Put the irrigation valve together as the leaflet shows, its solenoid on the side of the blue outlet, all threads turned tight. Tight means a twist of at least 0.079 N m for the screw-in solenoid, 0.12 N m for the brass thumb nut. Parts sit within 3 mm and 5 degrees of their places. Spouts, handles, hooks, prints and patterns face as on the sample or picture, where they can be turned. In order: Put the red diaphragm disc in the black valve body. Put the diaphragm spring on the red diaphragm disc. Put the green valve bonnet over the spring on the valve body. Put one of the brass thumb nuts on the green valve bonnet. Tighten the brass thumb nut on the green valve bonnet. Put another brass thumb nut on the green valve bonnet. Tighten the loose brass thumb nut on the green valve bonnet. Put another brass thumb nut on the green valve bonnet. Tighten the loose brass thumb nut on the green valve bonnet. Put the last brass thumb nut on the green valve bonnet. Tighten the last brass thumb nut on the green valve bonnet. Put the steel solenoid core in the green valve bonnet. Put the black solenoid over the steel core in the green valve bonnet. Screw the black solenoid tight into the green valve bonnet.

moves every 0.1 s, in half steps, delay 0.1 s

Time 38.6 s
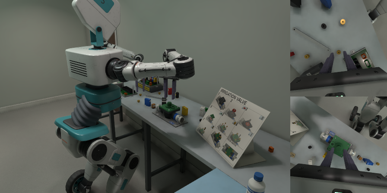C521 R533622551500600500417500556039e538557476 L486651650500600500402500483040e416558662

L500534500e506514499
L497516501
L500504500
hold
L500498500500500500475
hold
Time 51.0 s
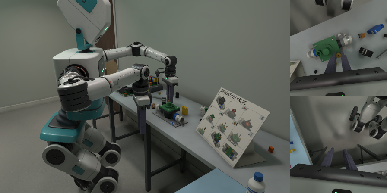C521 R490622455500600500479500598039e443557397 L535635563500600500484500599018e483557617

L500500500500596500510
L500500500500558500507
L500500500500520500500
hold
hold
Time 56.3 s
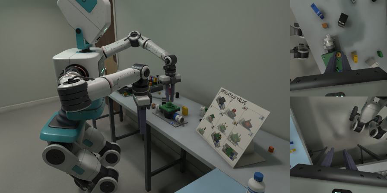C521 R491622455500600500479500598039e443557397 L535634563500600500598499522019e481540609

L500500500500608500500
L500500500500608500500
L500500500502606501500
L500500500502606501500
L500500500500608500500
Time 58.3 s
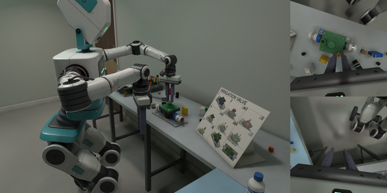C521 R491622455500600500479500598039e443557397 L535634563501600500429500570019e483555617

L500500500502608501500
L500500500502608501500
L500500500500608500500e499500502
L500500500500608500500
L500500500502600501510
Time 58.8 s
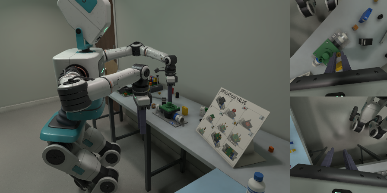C521 R490622455500600500479500598039e443557397 L535634563500600500524500597019e483557617

L500500500502560501507
L500500500500520500500
hold
hold
hold
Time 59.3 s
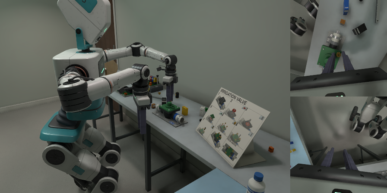C521 R491622455500600500479500598039e443557397 L535634563500600500549500587026e483558617

hold
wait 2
L500500500500454500500
L500500500500408500500
L500500500500394500500
L500500500500394500500
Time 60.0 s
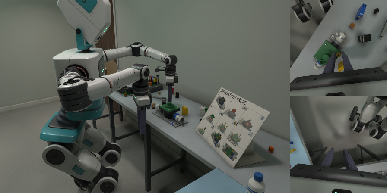C521 R490622455500600500479500598039e443557397 L535634563500600500496500600026e483557617

L500500500500392500500e501488496
L500500500498392499500
L500500500499392497500
L500500500500392500500
L501500498500394500500
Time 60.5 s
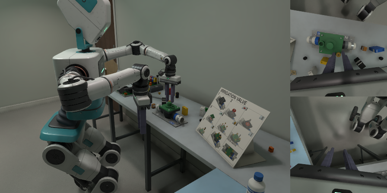C521 R490622455500600500479500598039e443557397 L535634563500600501412500548026e483555616

L500500500498394499500e499488497
L500500500498392499500
L499500502500392500500
L500500500500392500500
L500500500498392499500e498484496
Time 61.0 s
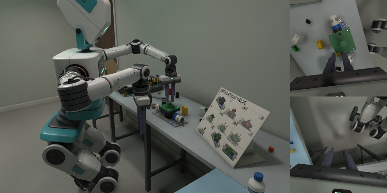C521 R490622455500600500479500598039e443557397 L535634563500600501414501449026e483552615

L500500500498394499500
L500498500500394500500
L500500500500392500500
L500500500500392500500
L500500500500392500500
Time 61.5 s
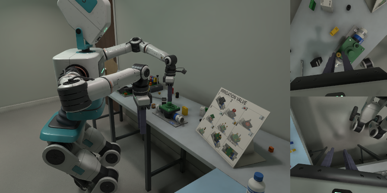C521 R491622455500600500479500598039e443557397 L535634563500600500500500400026e482548614

L500500500500392500500e498482492
L500500500498394499500
L500500500499394497500
L498500499500392500500
L500500500500392500500
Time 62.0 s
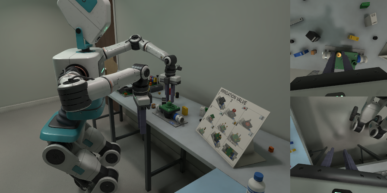C521 R491622455500600500479500598039e443557397 L534634563501600500586500449026e482544612

L501500498500392500500
L500500500500394500500e497480483
L500498500500394500500
L500498500500400500500
L500500500498438499500
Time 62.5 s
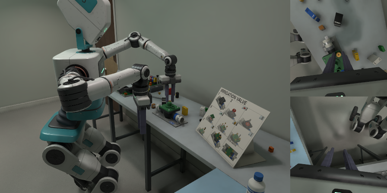C521 R490622455500600500479500598039e443557397 L535634563500600501589499546026e481539608

hold
L499500502500498500500
L500500500500500500485
hold
hold
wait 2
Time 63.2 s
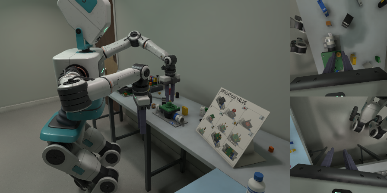C521 R491622455500600500479500598039e443557397 L535634563501600500584499554019e481539608

hold
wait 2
L500500500502546501500
L500500500502592501500
L500500500500606500500
L500500500499606502500
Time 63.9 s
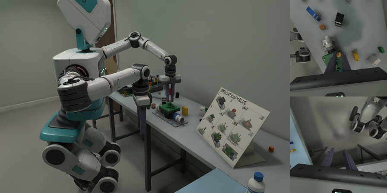C521 R490622455500600500479500598039e443557397 L535634563501600501599499512018e481542610

L500500500502608501500
L500500500500608500500
L500500500500606500500e502512508
L500500500500606500500
L500500500500608500500
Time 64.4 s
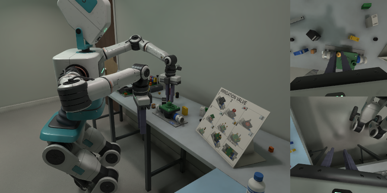C521 R491622455500600500479500598039e443557397 L535634563501600500561500421018e482546613

L500500500502608501500
L500500500502608501500
L500500500500608500500
L500500500500608500500e501506503
L500500500500606500500
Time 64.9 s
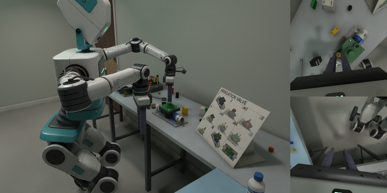C521 R491622455500600500479500598039e443557397 L535634563500600500463500407018e482550615

L500500500502606501500
L500500500502608501500
L500500500500608500500
L500500500500608500500
L500500500500608500500
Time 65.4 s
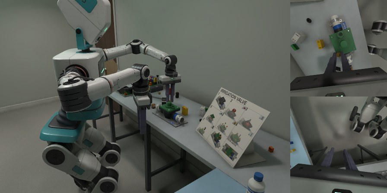C521 R491622455500600500479500598039e443557397 L535634563500600500401500485018e483554616

L500500500500606500500e501504503
L500500500500606500500
L500500500502608501500
L500500500502608501500
L500500500500608500500
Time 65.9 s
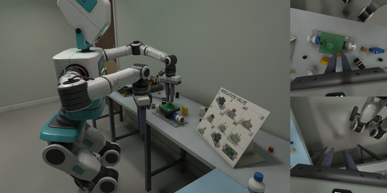C521 R491622455500600500479500598039e443557397 L535634563501600500436500577018e483556617

L500500500500608500500
L500500500502608501500e502504497
L500500500502608501500
L500500500500600500500
L500500500500560500500
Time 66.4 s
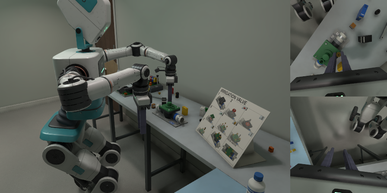C521 R491622455500600500479500598039e443557397 L535634563500600500533500594018e483558617

L500500500501520498500
hold
hold
L500500500500500500510
L500500500500500500507
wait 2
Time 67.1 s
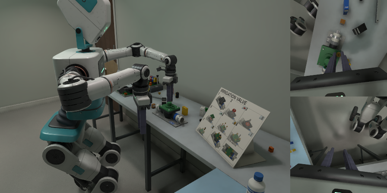C521 R490622455500600500479500598039e443557397 L535634563501600500549500587018e483558618

hold
hold
L500500500500492500500
L500500500500456500500
L500500500500416500500e501490496
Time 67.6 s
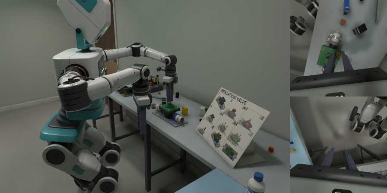C521 R491622455500600500479500598039e443557397 L535634563501600500543500590025e483558617

L500500500500398500500
L500500500500396500500
L500500500500396500500
L500500500498396499500
L500500500498394499500e498488499
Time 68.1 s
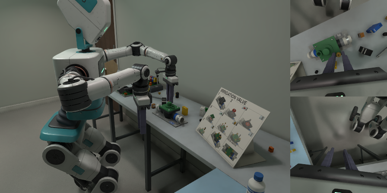C521 R491622455500600500479500598039e443557397 L535634563500600501450500587025e483556617

L500500500500394500500
L501498498500396500500
L500500500498396499500
L500500500498396499500
L500500500500396500500e498486496
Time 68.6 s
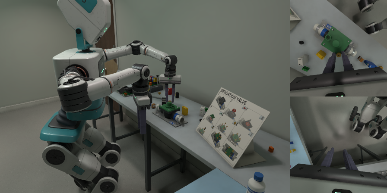C521 R491622455500600500479500598039e443557397 L535634563501600500400501504025e483554616

L500500500500396500500
L500500500498396499500
L500500500498394499500
L500500500500394500500
L500500500500396500500
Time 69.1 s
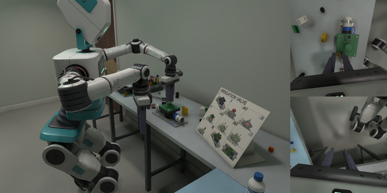C521 R491622455500600500479500598039e443557397 L535634563500600500444500417025e483551615

L500500500500396500500e497482493
L500500500500396500500
L500498500500396500500
L500500500498396499500
L500500500500402500500
